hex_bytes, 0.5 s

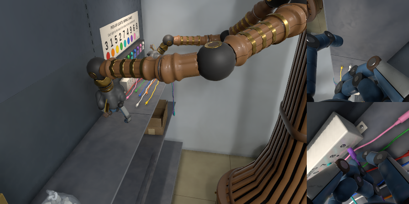R -82 617 1641, -59 79 14, 77 61 -18, 0, tips 0 27 137, 10 0 178, 0 -23 93, -11 -1 178. L -187 537 886, 9 92 39, -70 33 -63, 0, tips 0 -28 136, 54 0 179, 0 21 88, -55 0 179. Base. Camera 1641, -2 48 88, 100 5 0

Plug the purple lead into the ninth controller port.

8047DF80D7F78007FFFFF800800800800800800800800800800800800800800800800800800FFF800800800800800800800800800800800800800800800
